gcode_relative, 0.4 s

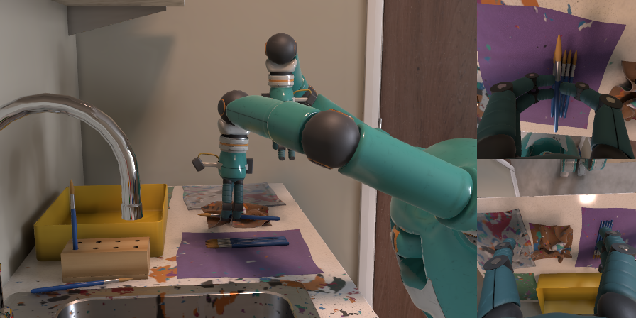R 386 -209 176, -1 0 -100, 0 100 0, 126, tips 0 -75 146, 12 74 147, -12 74 147. L 531 -20 60, 8 2 -100, 2 -100 -2, 5, tips 0 13 130, 12 -10 131, -12 -10 130. Base. Camera 637 1159 412, -11 -98 -18, -99 11 -1

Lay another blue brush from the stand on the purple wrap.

T2 G91 G1 X-15.3 Y-7.7 Z-23.3 A-1.0 B6.3 C-0.7 S1.3
T2 M100 (middle) 0.0 -1.5 1.4
